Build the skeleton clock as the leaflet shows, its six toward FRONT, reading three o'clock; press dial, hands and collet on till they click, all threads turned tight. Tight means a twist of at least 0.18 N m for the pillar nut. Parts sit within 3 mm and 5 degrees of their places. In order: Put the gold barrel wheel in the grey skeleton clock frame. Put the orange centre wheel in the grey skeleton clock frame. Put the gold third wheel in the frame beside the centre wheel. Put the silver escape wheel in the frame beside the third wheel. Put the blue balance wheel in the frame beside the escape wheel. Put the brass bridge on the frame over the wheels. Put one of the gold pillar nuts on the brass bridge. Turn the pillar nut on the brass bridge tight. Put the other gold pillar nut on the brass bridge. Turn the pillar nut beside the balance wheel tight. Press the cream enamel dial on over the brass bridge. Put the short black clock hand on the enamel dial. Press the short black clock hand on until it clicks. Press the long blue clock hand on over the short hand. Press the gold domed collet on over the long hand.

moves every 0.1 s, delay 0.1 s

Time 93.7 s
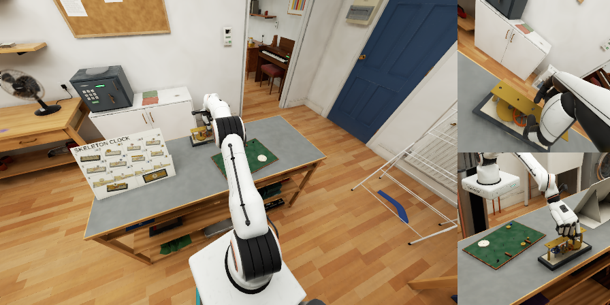C546 R466668481500600497464502593020t524538656i524594657m509564589r485561579l468560572e506580356

R500501499
hold
hold
hold
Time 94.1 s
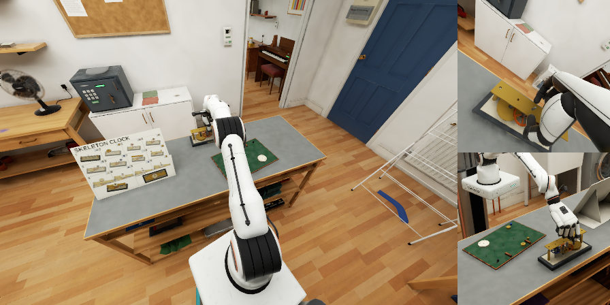C546 R466669481500600498464502593020t524538656i524594657m509564589r485561579l468560572e506580356

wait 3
R500500499t501525488i505477489l501500500
R500502499
R500504498
R500504498
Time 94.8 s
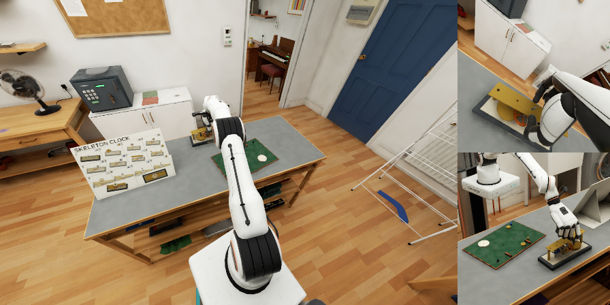C546 R465670481500600498464502593019t523538655i527594657m509564589r485561579l468560572e505580356

R500498498
hold
R500498499
hold
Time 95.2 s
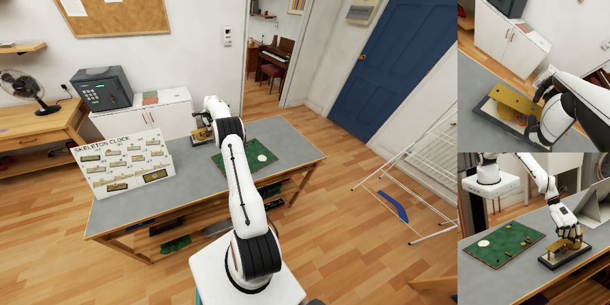C546 R465670481500600498464502593019t522539655i527594658m509564589r485561579l468560572e505580356

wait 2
R500497499
R500495499
R500494499501501500500
R500495498502503500500t504524490
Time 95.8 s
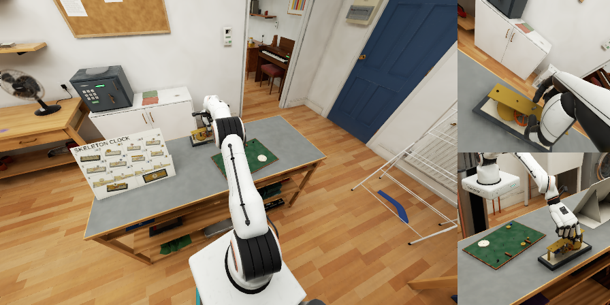C546 R465670481500600498464502593019t522539655i527594658m509564589r485561579l468560572e505580356

R500497498503504500500
R501498498503504500500
R501497498503505500500
R500498498503505500500
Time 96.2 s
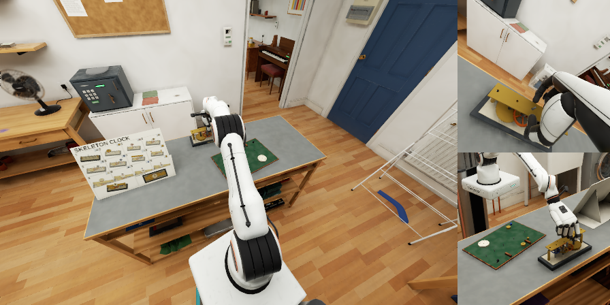C546 R466669481500600502471498596019t523539655i527594658m509564589r485561579l468560572e505576354

R500499498502503500500
R500501499
R500503499t505524489
R500504499
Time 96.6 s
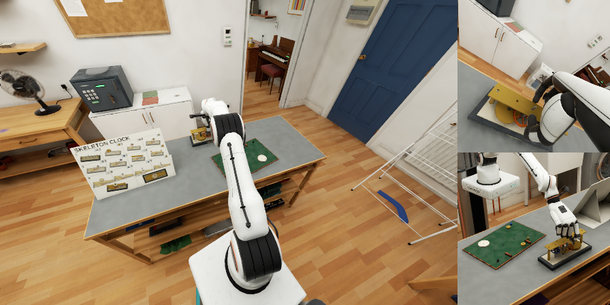C546 R466671481500600503473497596019t523539655i527594658m509564589r485561579l468560572e504576353

R500504498
R500504498
R500504499
R500503499
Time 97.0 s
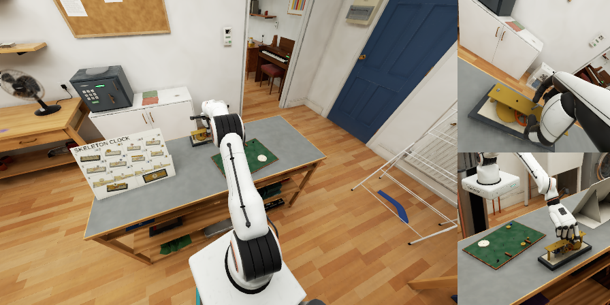C546 R466673481500600503473497596019t523539655i527594658m509564589r485561579l468560572e504576354

R500503498
R500504498
R500503499
R500498499
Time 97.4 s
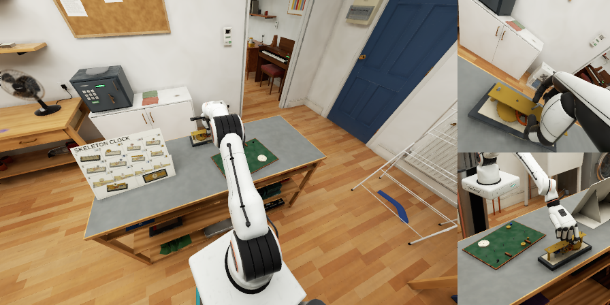C546 R466675481500600504473497596019t523539655i527594658m509564589r485561579l468560572e504577354

hold
hold
Rt506524489
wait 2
Rt505520492i501480490
Rt502508498i500492497
Rt500499500i500501500
hold
Rt500497500i500502500
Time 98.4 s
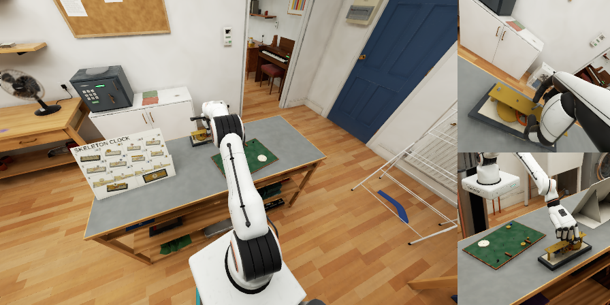C546 R466675481500600503473497596019t523538655i527594658m509564589r485561579l468560572e504577354

Rt500496500i500505500m500499502r500499501l500499501
Rt500496500i498505499m500499508r500498506l501498505
Ri497503499m500499508r500498505l501498504
Rm500500509r500498509l501498508
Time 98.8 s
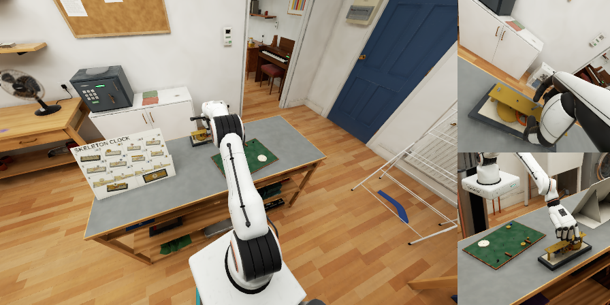C546 R466674481500600503473497596025t523534655i526599657m509563594r486559583l469558575e504577354

Rm500499508r500500506l500500505
Rm500499507r500500505l500500504
Rr500500503l501500502
Rr500500503l501500502
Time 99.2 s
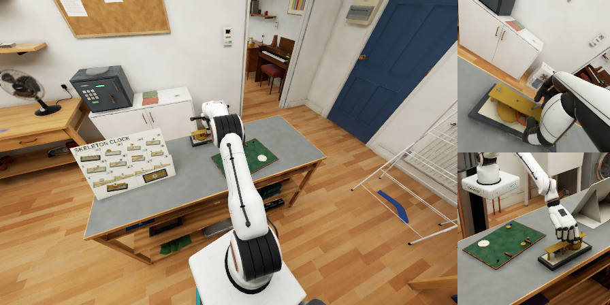C546 R466674481500600503473497596026t523533655i524600657m509562604r486558590l469557581e504577354

Rr500500502l501500502
R500494499t501501500i500499500r500499502l500499502
R500485498
R502476495t500501500l501499501
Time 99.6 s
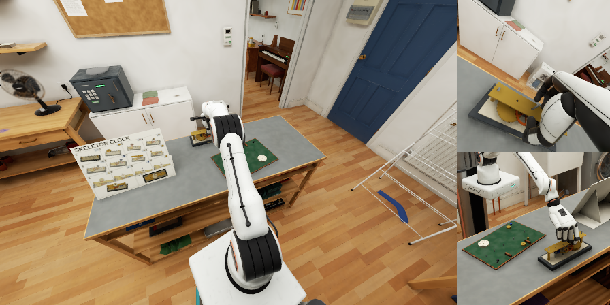C546 R466673481500600503473497596025t524534655i524599657m509562605r486558593l469556584e504576353

R506470490500498500500
R514472481500496500500
R523481468500494500500
R530491458499492500500
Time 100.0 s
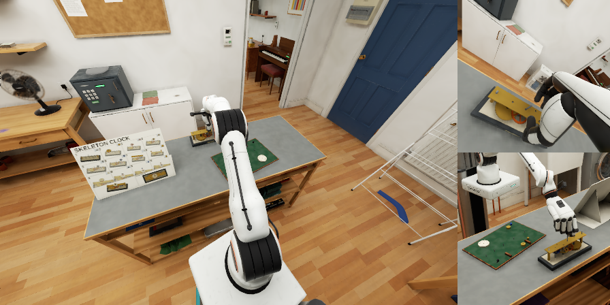C546 R470662475500600504469496595024t523534655i524599657m509562605r486557594l470556584e509563345

R533501452498491500500
R534509452498490500500
R533514453498489500500
R534515452497488500500
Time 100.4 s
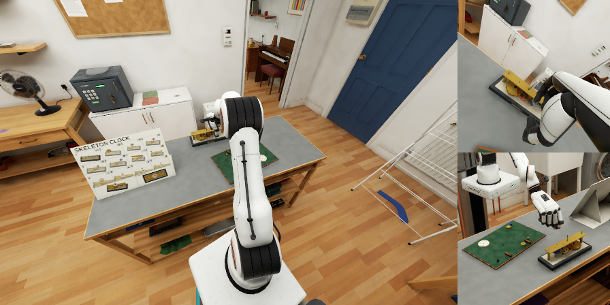C546 R483663456499600505456496590024t523534655i524599657m509562605r486557594l470556584e517550334

R534517451497487500500
R534517451497487500500
R534518451497487500500
R534517451497487499500
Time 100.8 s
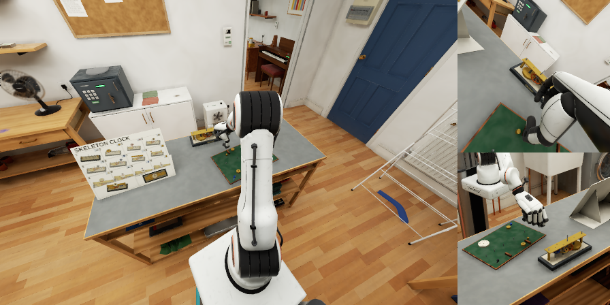C545 R497670435499600503440497580024t523534655i524599657m509562605r486557594l470556584e524545326

R534517450498488499500
R531516452498489500500
R530516455497491500500
R527515461497493500500
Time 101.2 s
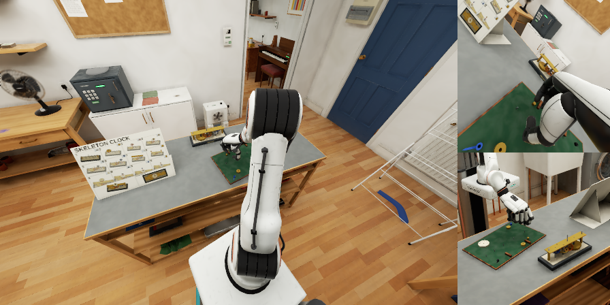C545 R511677415499600503428498569024t523534655i524599657m509562605r486557594l470556584e530541320

R523513467498494500500
R517511475498496499500
R512512482498497499500
R507510489
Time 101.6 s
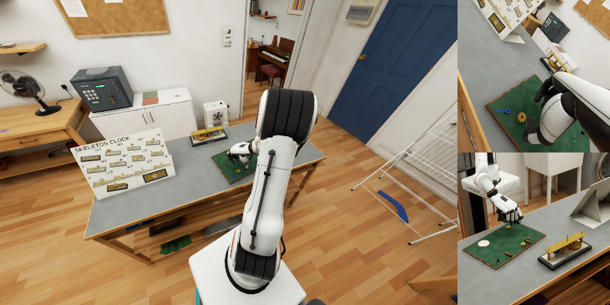C545 R520682402500600502423499563024t523534655i524599657m509562605r486557594l470556584e534541319

R503505495
hold
hold
Rt500503500i500497500
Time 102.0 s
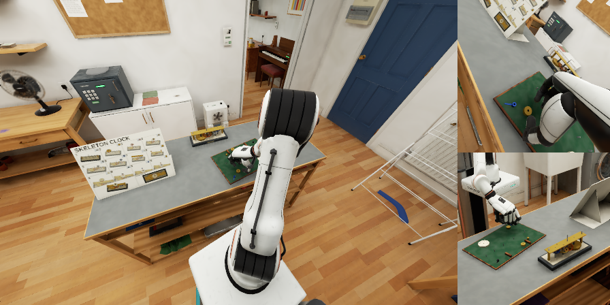C545 R521685400500600501422499563024t523534655i524599657m509562605r486557594l470556584e534541319

R499501499t500503499i500496499
R498504498t500502500i500498500
R498505497499500500500t500503499i500497499r500500499
R498505498t501507498i501493497m500500496r500500496l500500497
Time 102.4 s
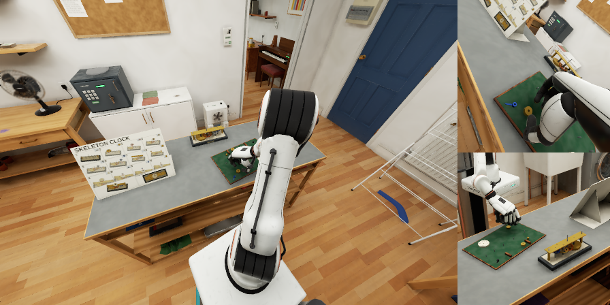C545 R521686400500600500422500563020t523537655i524596657m509562605r486557594l470556584e534542320

R499505499t500500499i500498499m500501500r500500499l500499500
R499505499t500498501i499502501m500500502r500500501l500500501
R500505499i499504502m500500503
R500505499
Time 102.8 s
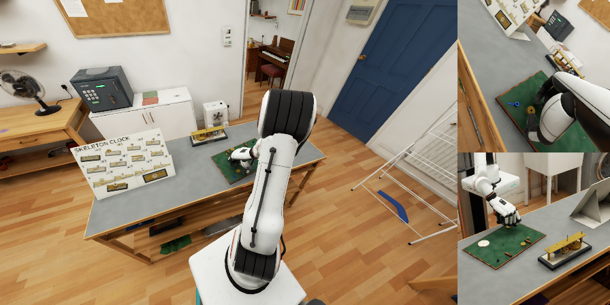C545 R520688400500600499422500563018t524538654i524594656m509562605r486557593l470555584e534543322

R500505499
R499505499
R500505499
R500505499
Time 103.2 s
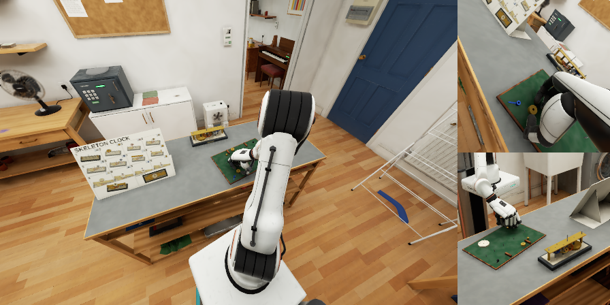C545 R520691399500600499422500563019t524538655i524595657m509561605r486557594l470556585e535544324

R500505499
R500504499
R500503499
R500499499
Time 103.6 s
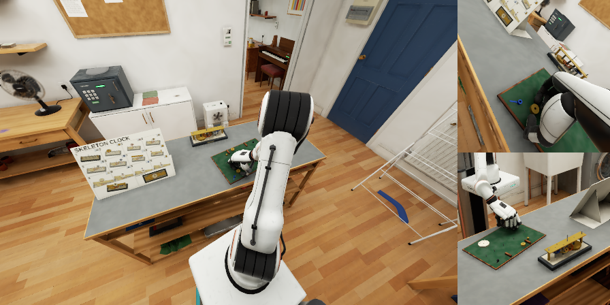C545 R520693400500600500422500563019t524538655i524595656m509561605r486557594l470556585e535545325

hold
hold
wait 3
R500499500t501508500i501495500
R500498501
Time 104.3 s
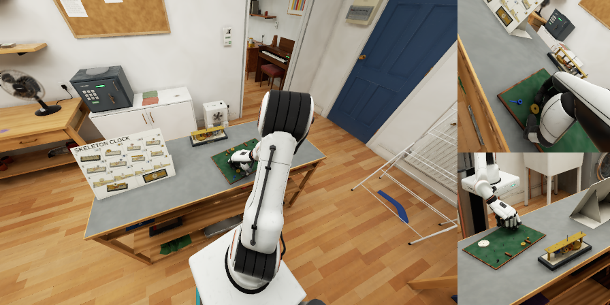C545 R521692400500600500422500563017t524539655i524595657m509561605r486557594l470556585e535544325

Ri501495500
Rt500501500i500495500
Ri500495500
Rt499500500i500495500
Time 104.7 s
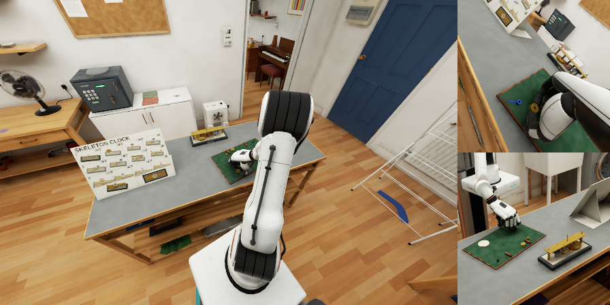C545 R521692400500600500422500563009t525544655i525588657m509561605r486557594l470556585e535544325

Rt500498500i500499500
Rt500501499i500498499m500500499r500500499l501500499
Rt501504498i501496498m500500496r500500496l501501496
Rt501506498i501494497m500499495
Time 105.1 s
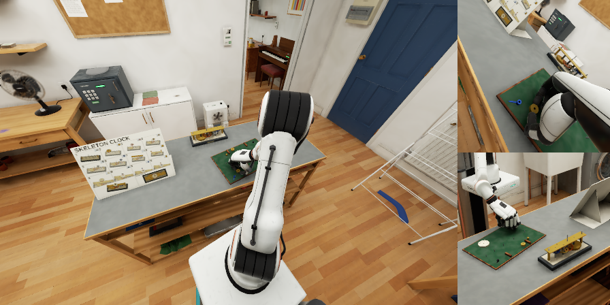C545 R521692400500600500422500563008t524544654i525587657m509561604r486557592l470556583e535544325

R500494500m500500495r500500496l501501496
R498486501t500506498i501494497m500500495r500500496l501501497
R492481506i501494498m500500495r500501496l501501497
R483480514m500500496r500501496l500501497
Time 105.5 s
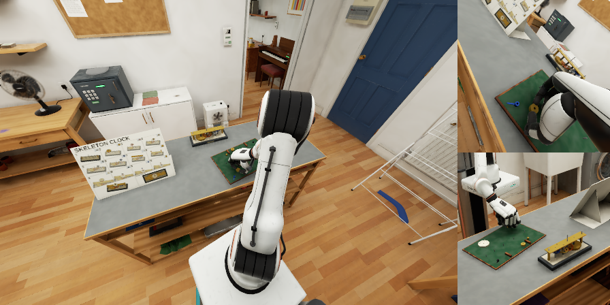C545 R519687401500600500422500563007t524545654i525586656m509561597r486557587l470557578e534543322

R474483523500501500500m500500496r500501496l500500497
R467487529500502500500m500500496r500501496l500501497
R463490533500503500500
R462490534501503500500m500501497r499501497l500501497
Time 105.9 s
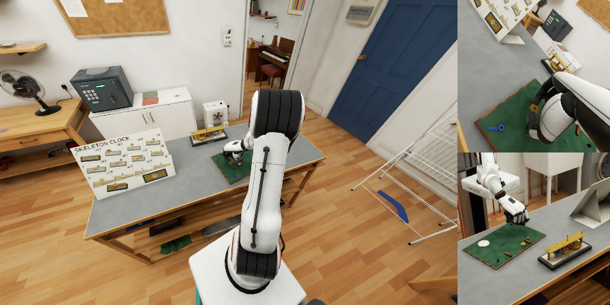C545 R506682413500600499424501565007t524545654i525586657m509561592r486559582l470558575e528544325

R461490534501503500500
R462490534501504500500t501505498m500502498r499502498l500501498
R462490534502504501500
R462489534502504501500
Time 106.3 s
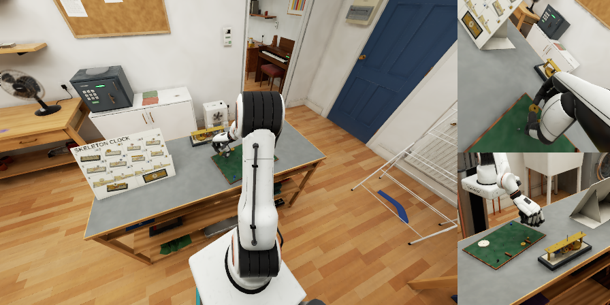C546 R489678428501600498427502569008t524545654i525586657m509563590r485560580l469560572e521548331

R461489534502504501500
R462489534502504500500
R462489534502504500500
R462489534502503501500
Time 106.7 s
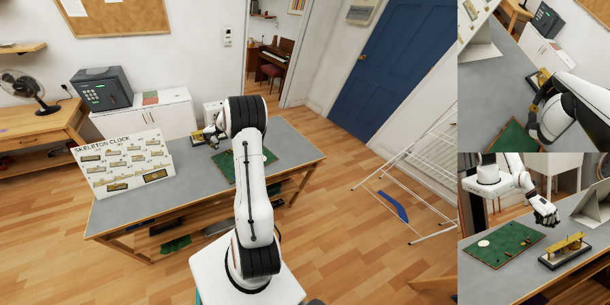C546 R473674443501600498431502573008t525545654i525586657m509563589r485560580l469560572e514554337

R461490535502503501500
R462490535502504501500
R462490534
R463490532502503500500
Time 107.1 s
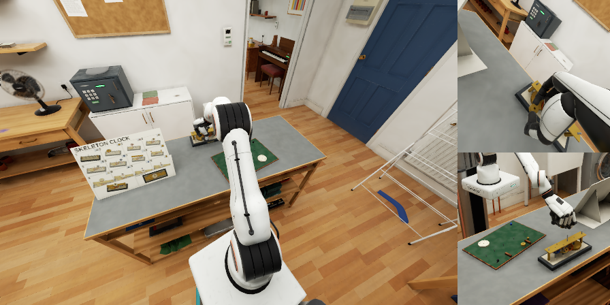C546 R456670458501600499435501576008t525545654i525586657m509563589r485560580l469560572e506564346

R466491530
R471492526502502501500
R479496520
R485501515
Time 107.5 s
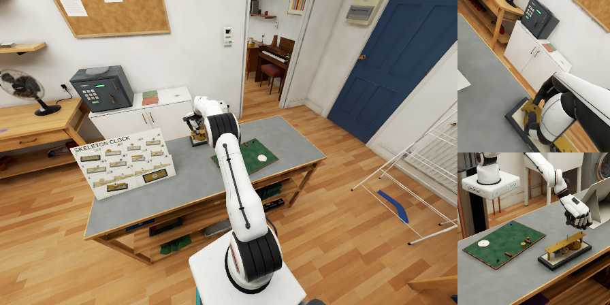C546 R443667469501600499437501578008t525545654i525586657m509563589r485560580l469560572e499577352

R491503509
R496502504
hold
hold
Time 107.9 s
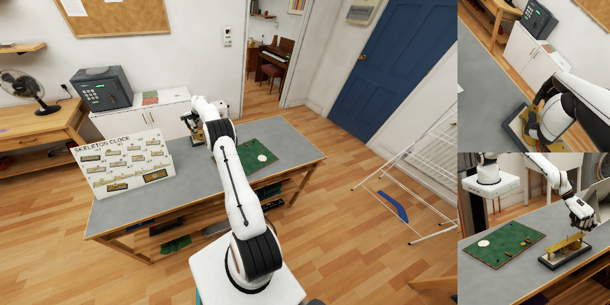C546 R440668472500600500437501578008t525545654i525586657m509563589r485560580l469560572e498581354

hold
R501499499500501500500
R501499499
R502501499
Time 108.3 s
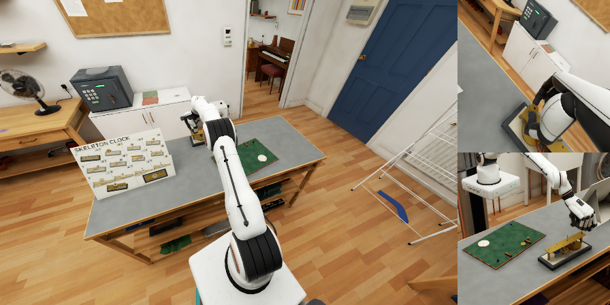C546 R440668472500600500438500578008t525545654i525586657m509563589r485560580l469560572e498581354

R502503499
R502504499
R501504499
R501505499
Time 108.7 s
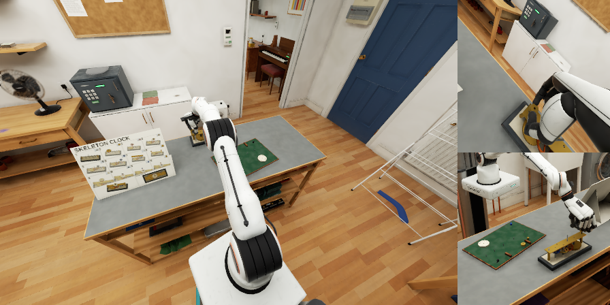C546 R441670472500600500438500578008t525545654i525586657m509563589r485560580l469560572e498581354

R501505499
R501505498
R500505498
R500503499
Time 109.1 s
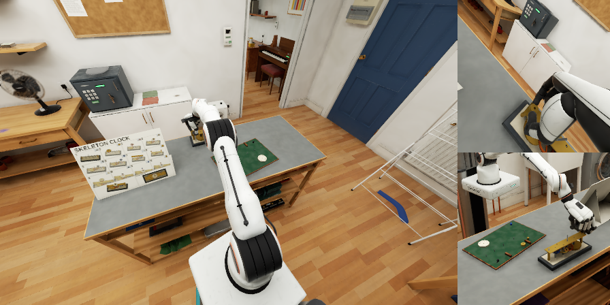C546 R441673472500600500438500578008t525546654i525586657m509563589r485560580l469560572e498582355

hold
R501498498
hold
hold
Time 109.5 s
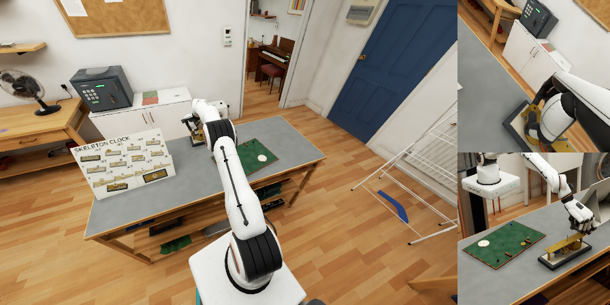C546 R441673472500600500438500578008t524545654i525587657m509563589r485560580l469560572e498582355

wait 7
Rt500503499i500496498
Rt500501500i500499500
Rt500499500i500501500
Rt500498500i500501500
Rt500497500i500502500
Rt500497500i500502500r501500500l499500500
Rt500499500
hold
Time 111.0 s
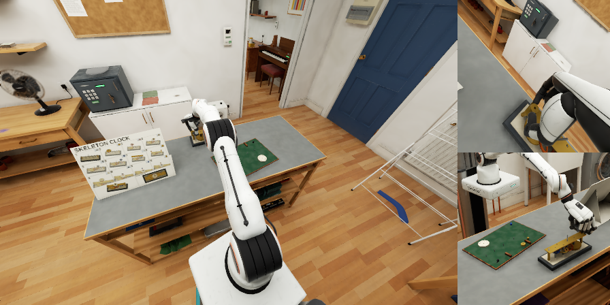C546 R441673472500600500438500578013t524542654i525590657m509563589r486560580l468560572e498582355

Ri500501499m500499505r500498503l501498503
Rm500499508r500497509l501499505
Rm500500508r499498508l501498506
Rm500500509l502496505
Rm500499508r500500503l502497505
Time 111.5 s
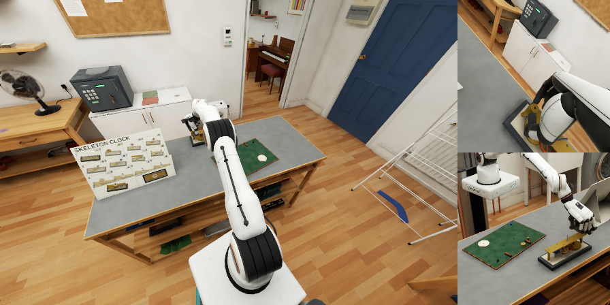C546 R441673472500600500438500578013t524543654i525591656m509563598r486557588l469557578e498582355

Rr500500503l501499505
Rm500500503r500500503l500501504
Rr500500503l500500502
Rl500500501
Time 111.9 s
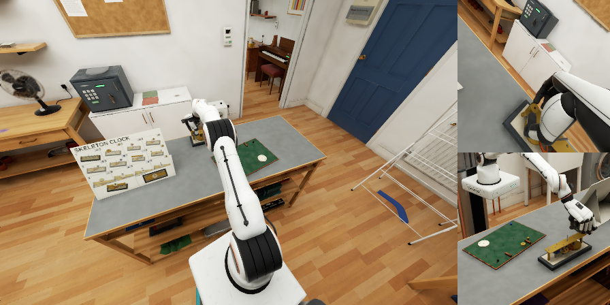C546 R441673472500600500438500578012t524543654i525591656m509562605r486557592l470555584e498582355

Rr500500502
R501499500
hold
R501499499
hold
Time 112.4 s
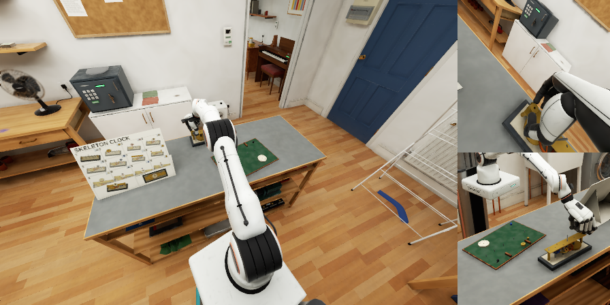C546 R441673472500600500438500578012t524543654i525591656m509562605r486557594l469555584e498582355

R500498498
R498499489
R495500478
R498499485
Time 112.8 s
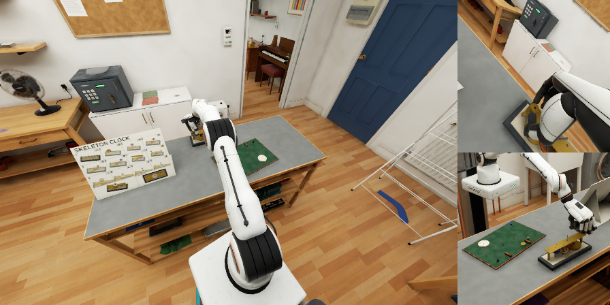C546 R440673469500600500438500578013t524543654i525593657m509562605r486557594l469555584e498577352

R505499501500499500500
R511499512
R515500513
R520499510i499498500
